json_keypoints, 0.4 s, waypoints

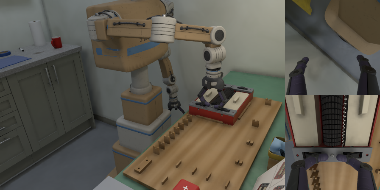R 463 -133 887, 0 -1 -100, 99 -12 0, 18, tips 0 -18 130, 0 17 131. L 47 333 463, 9 0 -100, -76 -65 -6, 126, tips 0 75 146, 0 -74 147. Base. Camera 754 -1030 1409, -53 73 -43, 83 55 -9
{"right": {"points": [463.8, -132.8, 1006.6, 444.3, -131.1, 886.7, 482.4, -135.8, 886.6], "thumb": [0.0, -18.0, 130.2], "index": [0.0, 17.0, 130.7]}, "left": {"points": [36.4, 333.4, 582.3, -8.9, 286.0, 458.1, 102.2, 380.4, 467.5], "thumb": [0.0, 74.5, 146.0], "index": [0.0, -74.0, 146.6]}, "base": [0.0, 0.0, 0.000]}

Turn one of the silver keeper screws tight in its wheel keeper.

{"right": {"points": [463.9, -132.6, 1035.9, 444.6, -131.0, 915.9, 482.4, -135.6, 915.8], "thumb": [0.0, -17.8, 130.3], "index": [0.0, 17.6, 130.6]}, "left": {"points": [36.6, 333.5, 582.2, -8.7, 286.1, 457.9, 102.3, 380.6, 467.3], "thumb": [0.0, 74.6, 146.0], "index": [0.0, -74.1, 146.5]}}
